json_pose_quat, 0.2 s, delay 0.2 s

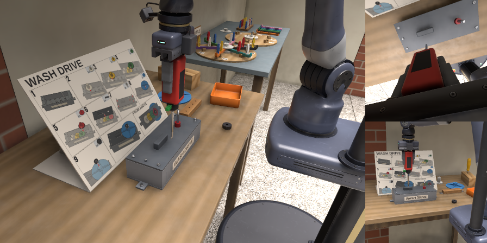R 396 341 254, 1 -1 -100, -1 -100 1, 42. Base. Camera 154 855 493, 33 -79 -51, -91 -41 4
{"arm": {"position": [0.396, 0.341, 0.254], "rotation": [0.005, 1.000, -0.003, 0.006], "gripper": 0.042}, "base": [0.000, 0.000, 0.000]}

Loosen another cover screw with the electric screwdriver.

{"arm": {"position": [0.397, 0.405, 0.250], "rotation": [0.001, 1.000, 0.002, 0.004], "gripper": 0.032}}
